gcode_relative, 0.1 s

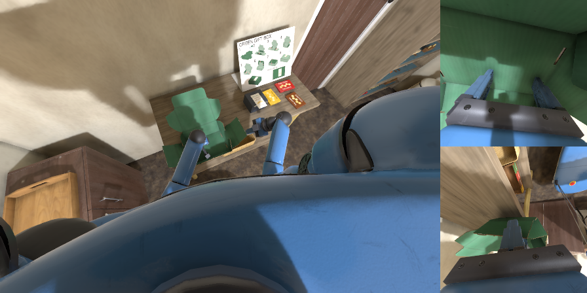R 431 -271 888, 27 58 -76, -96 8 -28, 0. L 460 8 818, 26 3 -96, -11 99 0, 83. Base. Head -16 67. Camera 84 -15 1635, 38 -11 -92, -28 -96 0

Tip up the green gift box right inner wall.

T1 G91 G1 X-5.4 Y19.1 Z11.1 A0.0 B0.0 C0.0 S0.2
T2 G91 G1 X0.0 Y0.0 Z0.0 A0.0 B0.0 C0.0 S83.8
